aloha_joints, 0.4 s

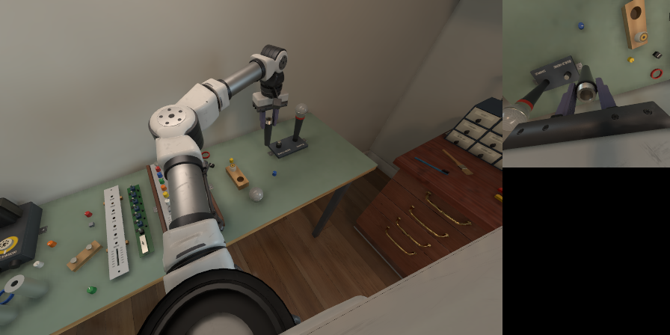R joints -4 97 88 67 84 95 117, 792 -311 973, 0 0 -100, 0 100 0, 36. Torso joints 636. Camera 243 -29 1425, 61 -24 -75, -36 -93 0
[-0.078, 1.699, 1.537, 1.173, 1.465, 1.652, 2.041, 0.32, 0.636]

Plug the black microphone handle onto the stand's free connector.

[0.063, 1.700, 1.554, 0.948, 1.481, 1.654, 2.127, 0.23, 0.636]
